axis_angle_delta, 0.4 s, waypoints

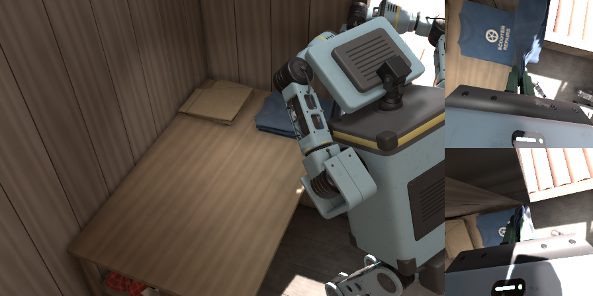R 577 -353 333, 26 -26 -93, -84 -53 -9, 7. L 455 -175 331, 26 -23 -94, -84 -54 -10, 6. Base. Camera -626 977 1402, 65 -36 -67, -55 -83 -8

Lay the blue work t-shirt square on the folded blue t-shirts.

right position: 10.8 7.4 -8.7; rotation: 0.49 -0.76 0.42 1.3; gripper: 0.6
left position: 10.8 7.4 -8.6; rotation: 0.08 -0.64 0.77 0.6; gripper: 0.2
base: 0.0 0.0 0.0
